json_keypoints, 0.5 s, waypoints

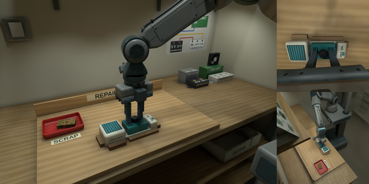R 435 435 78, 1 1 -100, 17 -99 -1, 34. Base. Camera -19 617 387, 84 -36 -41, -40 -92 0
{"arm": {"points": [433.9, 434.3, 197.6, 430.1, 461.9, 77.8, 439.0, 408.8, 77.4]}, "base": [0.0, 0.0, 0.000]}

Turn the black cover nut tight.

{"arm": {"points": [434.2, 433.4, 197.2, 412.1, 448.9, 77.2, 458.0, 420.8, 77.2]}}
